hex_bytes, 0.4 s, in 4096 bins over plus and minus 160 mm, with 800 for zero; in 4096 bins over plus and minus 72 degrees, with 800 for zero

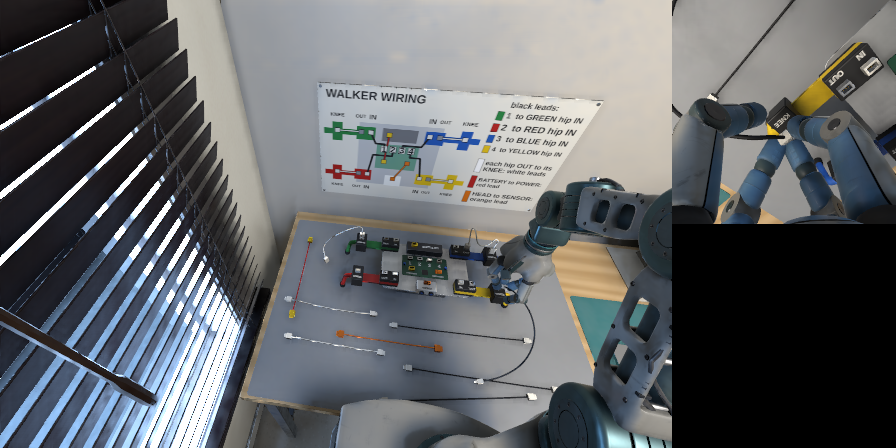R 421 679 403, 0 100 0, 15 0 99, 31, tips 0 -35 161, 18 0 160, 0 14 159, -10 0 159. Base. Camera 804, 0 75 66, 100 0 0

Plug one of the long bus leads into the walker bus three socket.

800800800800800800FC48008407F4800800800800817801800800800800800800
